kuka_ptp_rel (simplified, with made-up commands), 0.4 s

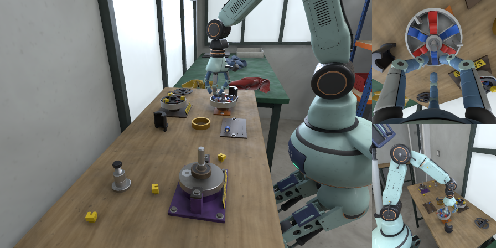R joints 31 5 118 9 48 -51, 327 -192 73, 1 1 -100, 97 25 1, 35, tips 0 -21 147, 18 11 147, -30 17 147. Torso joints 181. Base. Camera 432 759 388, 3 -90 -44, -100 -2 -3

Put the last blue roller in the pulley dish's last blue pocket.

PTP_REL {A1 -3.65, A2 -5.16, A3 0.05, A4 -1.30, A5 4.63, A6 0.70}
GRIP(35.3)
